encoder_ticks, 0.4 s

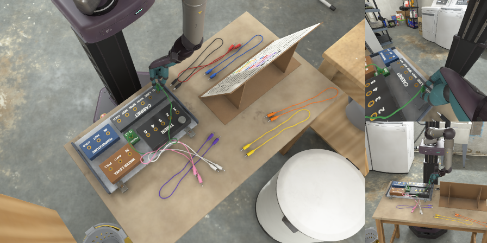R joints -33 72 6 112 -43 45 -118, 283 32 59, 35 -45 -82, -85 -52 -8, 0, tips 14 37 125, 18 57 127, 7 45 63, -10 43 56, -22 42 51. Torso joints 867. Base. Camera 845 -233 1149, -33 21 -92, 63 77 -5
1676,2868,2112,3325,1559,2560,708,0,14,37,125,18,57,127,7,45,63,-10,43,56,-22,42,51,867,0,0,2048

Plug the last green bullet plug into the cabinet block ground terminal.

1679,2862,2107,3339,1554,2552,710,0,15,49,121,18,46,123,7,45,63,-10,43,56,-22,42,51,867,0,0,2048
